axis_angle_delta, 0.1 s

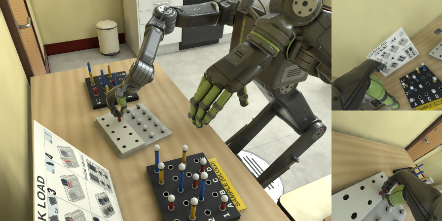R 608 -69 61, -1 0 -100, 65 -76 -1, 5, tips 15 37 124, 24 56 126, 7 57 126, -9 40 63, -21 40 57. L 478 370 359, 0 0 -100, -100 0 0, 96, tips 15 12 123, 21 -106 124, 4 -106 125, -13 -107 122, -28 -104 102. Base. Camera 737 717 678, -30 -73 -61, -93 38 0

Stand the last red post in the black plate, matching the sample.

right position: -0.6 -1.1 3.0; rotation: -0.05 0.06 -1.00 1.5; gripper: 0.0; thumb: 0.0 0.4 -0.1; index: -0.1 -0.3 -0.1; middle: 0.0 -0.2 -0.1; ring: 0.0 0.0 -0.1; little: 0.0 0.0 -0.1
left position: 0.0 0.0 0.0; rotation: 0.96 0.27 -0.03 0.1
base: 0.0 0.0 0.0
